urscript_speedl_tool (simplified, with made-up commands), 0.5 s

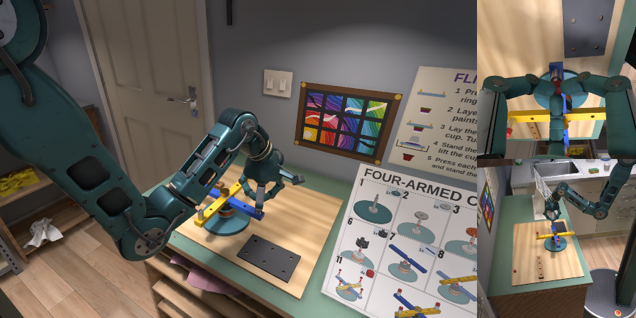R 50 428 514, -5 100 5, -93 -3 -38, 10, tips 0 -11 135, 13 7 136, -12 7 136. Base. Camera 547, -1 50 87, 100 1 0

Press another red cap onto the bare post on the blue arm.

speedl(in_tool([0.001, 0.000, 0.014, 0.00, 0.00, 0.00]), a=5)
rq_move(244)
set_thumb([0.000, 0.002, -0.003])
set_index([-0.003, -0.003, -0.003])
set_middle([0.001, -0.001, -0.003])
set_base([0.000, 0.000, 0.000])
